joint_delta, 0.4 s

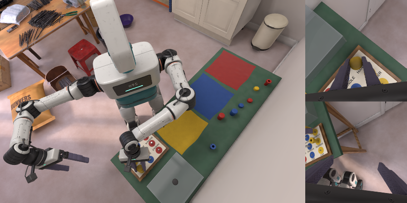R joints 111 86 -87 101 -67 95 -153, 410 -396 910, 19 35 -92, -6 -93 -37, 128. L joints 104 -4 -93 72 -93 81 -118, 527 -107 847, 33 -8 -94, -25 -97 -1, 33. Torso joints 186. Base. Camera 624 16 1702, -45 6 -89, 32 94 -10

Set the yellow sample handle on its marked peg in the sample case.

L493500494503494493504494 B500500500
